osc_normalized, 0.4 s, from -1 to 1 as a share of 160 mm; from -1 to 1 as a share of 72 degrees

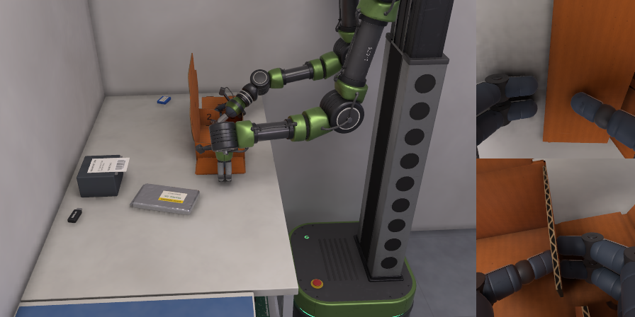R 542 -134 15, 80 -10 -60, -12 -99 0, 0, tips 0 -6 127, 12 8 131, -12 9 130. L 491 179 5, 1 -24 -97, -1 -97 24, 27, tips 0 22 128, 12 -23 131, -12 -23 131. Base. Camera 475 1486 892, -2 -84 -54, -100 3 -2

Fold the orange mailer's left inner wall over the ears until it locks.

[0.000, 0.000, 0.000, 0.000, 0.000, 0.000, 1.00, 0.000, 0.000, 0.000, 0.000, 0.000, 0.000, 0.000, 0.000, 0.000, 0.004, -0.054, 0.060, -0.152, -0.019, 0.020, 0.51, 0.000, 0.008, 0.003, 0.000, 0.000, 0.000, 0.000, 0.000, 0.000, 0.000, 0.000, 0.000]
